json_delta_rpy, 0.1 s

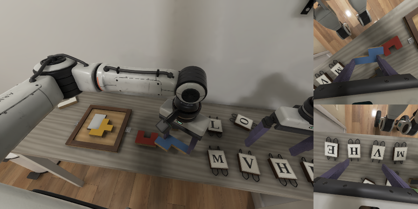R 427 -308 833, 0 0 -100, 0 100 0, 128. L 378 -4 821, 0 0 -100, 38 92 0, 82. Base. Camera 147 18 1260, 66 15 -74, 23 -97 0

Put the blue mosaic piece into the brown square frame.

{"left": {"position": {"x": 2.9, "y": 24.2, "z": 0.5}, "rotation": {"roll": 0.0, "pitch": -0.1, "yaw": -5.9}, "grip": 0.55}}
